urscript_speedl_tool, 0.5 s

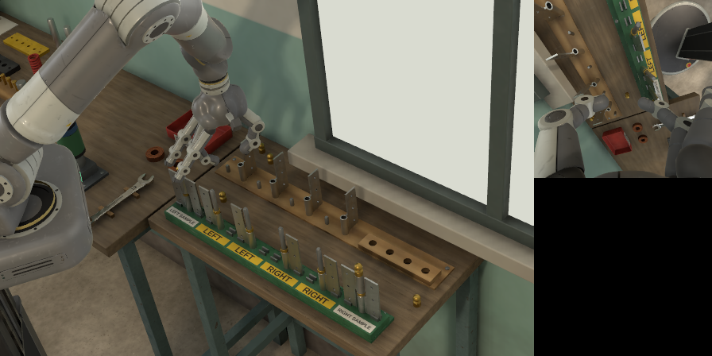R -244 1172 1442, 0 100 0, -93 0 -37, 48, tips 0 -36 167, 30 125 157, 0 35 170, -30 125 157. Camera 1365, -9 65 75, 99 14 0

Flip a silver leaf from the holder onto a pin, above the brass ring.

speedl(in_tool([0.000, 0.000, 0.000, 0.00, 0.00, 0.00]), a=5)
rq_move(0)
set_thumb([0.000, -0.074, -0.002])
set_index([0.000, 0.000, 0.000])
set_middle([0.000, 0.073, -0.001])
set_ring([0.000, 0.000, 0.000])
